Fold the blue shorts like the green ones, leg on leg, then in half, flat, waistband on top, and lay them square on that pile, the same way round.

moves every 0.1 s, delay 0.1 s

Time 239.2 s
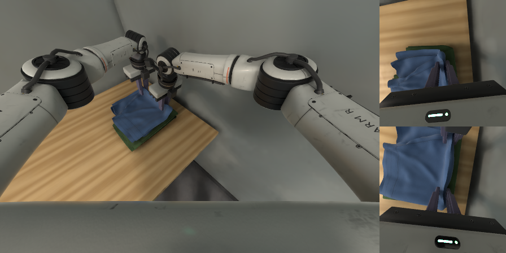C555 R468616356475595519568503574020e546540300 L438617384479597515568503574020e438541301 E500555

R501500502502500497500 L502500502503501498500
R502499503503500497508 L503500502503500498508
R503499503503500498500 L503500502502500498500
R503499502502500498508 L502500502502500497507
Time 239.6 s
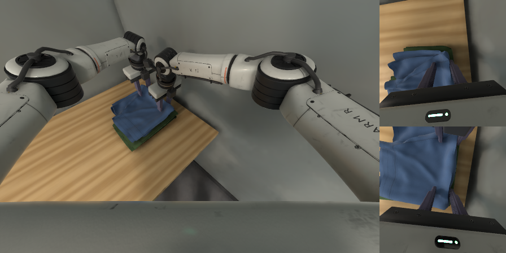C555 R469616357478595522568499573043e544539300 L439617385482596519568499573044e432540300 E500555

R503499503502500498500 L503499503502500497500
R502500503502500498508 L503499503502500498508
R503500503502500498500 L503500503503500498500
R503499503503500497508 L503500504503500498508
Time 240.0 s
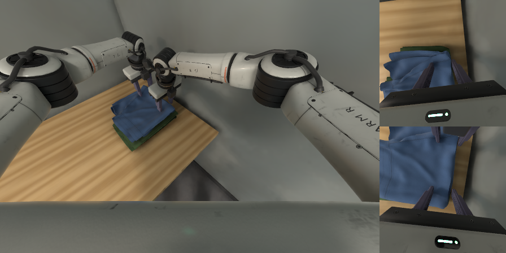C555 R470616358481595525568494573059e544538300 L440617386485596522568494573059e429540300 E500555

R503499503503500497500 L503499504502500497500
R503499504502500498508 L504499504502500497508
R504499505502500498500 L503499504502500498500
R504499504502500498500 L503498504502500498500
